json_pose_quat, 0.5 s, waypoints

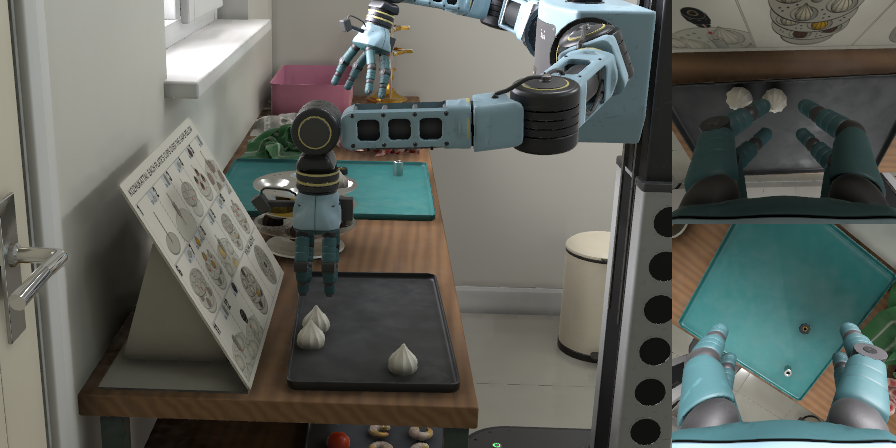R 460 -312 221, 28 20 -94, 58 -82 0, 112, tips 18 -66 131, 19 66 131, -19 66 131, -19 -66 131. L 490 497 77, -1 -1 -100, -2 -100 1, 28, tips 19 22 131, 19 -22 131, -19 -22 131, -19 22 131. Base. Camera 401 1782 564, 5 -95 -30, -100 -5 1
{"right": {"position": [0.460, -0.312, 0.221], "rotation": [0.054, -0.938, -0.299, -0.167], "gripper": 0.112, "thumb": [0.018, -0.066, 0.131], "index": [0.019, 0.066, 0.131], "middle": [-0.019, 0.066, 0.131], "ring": [-0.019, -0.066, 0.131]}, "left": {"position": [0.490, 0.497, 0.077], "rotation": [0.005, 1.000, -0.011, -0.003], "gripper": 0.028, "thumb": [0.019, 0.022, 0.131], "index": [0.019, -0.022, 0.131], "middle": [-0.019, -0.022, 0.131], "ring": [-0.019, 0.022, 0.131]}, "base": [0.000, 0.000, 0.000]}

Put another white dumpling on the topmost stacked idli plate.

{"right": {"gripper": 0.111, "index": [0.019, 0.067, 0.132], "middle": [-0.019, 0.065, 0.131]}, "left": {"position": [0.492, 0.509, 0.025], "rotation": [-0.001, 1.000, 0.000, 0.001], "middle": [-0.019, -0.021, 0.131]}}
